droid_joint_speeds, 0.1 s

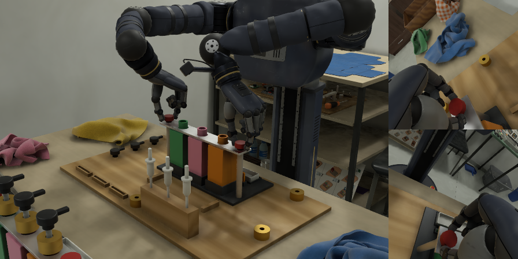R joints 93 16 -94 61 129 -101 -108, 522 -59 957, 0 0 -100, -92 39 0, 13, tips 15 25 124, 16 63 126, 6 43 74, -10 40 66, -22 39 59. L joints 108 24 -115 90 83 -102 140, 565 189 955, 0 0 -100, -21 -98 0, 11, tips 15 -29 125, 15 -66 125, 6 -43 73, -10 -40 66, -21 -39 59. Torso joints 646. Base. Camera 1445 732 1371, -74 -57 -35, -61 79 0

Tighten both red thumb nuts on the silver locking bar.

[-0.02, 0.60, 0.09, 0.72, 0.05, 1.06, 1.52, 1.00, 0.020, 0.134, -0.080, 0.034, -0.119, -0.091, 0.000, 0.000, -0.010, 0.000, 0.000, 0.000, 0.000, 0.000, 0.000, 0.13, 0.42, -0.03, 0.70, -0.67, 0.61, -1.07, 1.00, 0.016, -0.087, -0.063, 0.021, 0.096, -0.073, 0.000, 0.000, 0.000, 0.000, 0.000, 0.000, 0.000, 0.000, 0.000, -0.005, 0.000, 0.000, 0.00]
